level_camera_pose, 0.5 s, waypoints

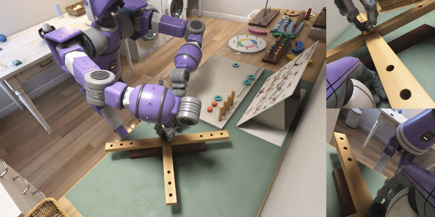R -53 626 488, -1 100 0, -70 -1 72, 25, tips 15 29 123, 24 68 125, 6 68 124, -10 41 62. L -24 717 631, -17 98 -1, -5 0 100, 20, tips 15 -29 124, 23 -64 125, 6 -65 125, -10 -40 66. Base. Camera 736, -7 70 71, 99 10 0
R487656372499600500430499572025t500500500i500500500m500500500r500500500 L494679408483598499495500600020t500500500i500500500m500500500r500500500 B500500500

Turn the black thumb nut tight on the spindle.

R487657372500600501497499600010t503529489i497483495m500484494r500501496 Lm500501500
